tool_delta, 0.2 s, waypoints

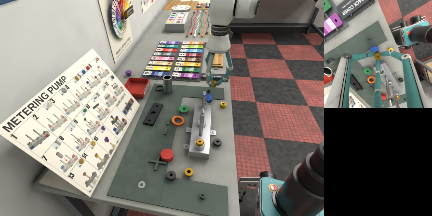R 178 455 653, 0 100 0, 32 0 -95, 18, tips 0 -18 199, 14 8 199, -12 7 199. Base. Camera 550, -5 66 75, 100 7 0

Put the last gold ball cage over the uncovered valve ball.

R455538471499499500485t500506498i492496497m508495497 B500500500
